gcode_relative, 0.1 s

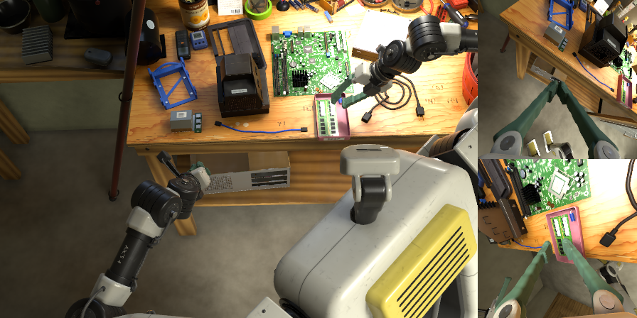R 471 -394 987, 45 30 -84, -64 -55 -54, 23. L 603 48 993, 46 -53 -71, -44 -83 33, 0. Camera -35 404 2258, 40 -31 -86, -70 -71 -7

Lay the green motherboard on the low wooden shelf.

T1 G91 G1 X11.4 Y0.9 Z2.1 A-0.8 B2.7 C-3.0 S28.0
T2 G91 G1 X0.0 Y0.0 Z0.0 A0.0 B0.0 C0.0 S0.3
